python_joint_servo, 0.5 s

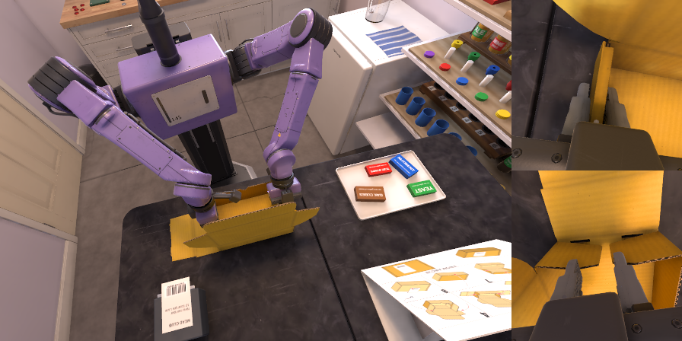R joints 144 -1 29 93 -7 -60 152, 517 -64 80, 9 -1 -100, -99 14 -9, 39. L joints 134 26 30 110 -88 -34 81, 580 154 28, 53 -10 -84, -18 -98 1, 19. Torso joints 732. Base. Camera 803 0 760, -50 15 -85, 40 91 -7
right.servo_j([2.509, -0.025, 0.506, 1.631, -0.128, -1.044, 2.662])
right.gripper.move(0.039)
left.servo_j([2.343, 0.456, 0.528, 1.912, -1.539, -0.596, 1.409])
left.gripper.move(0.019)
torso.move(0.732)
base.move(0.000, 0.000, 0.000)

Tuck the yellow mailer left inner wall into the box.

right.servo_j([2.485, -0.031, 0.501, 1.619, -0.129, -1.047, 2.657])
right.gripper.move(0.041)
left.servo_j([2.344, 0.454, 0.522, 1.906, -1.548, -0.597, 1.409])
left.gripper.move(0.010)
torso.move(0.731)
base.move(0.000, 0.000, 0.001)
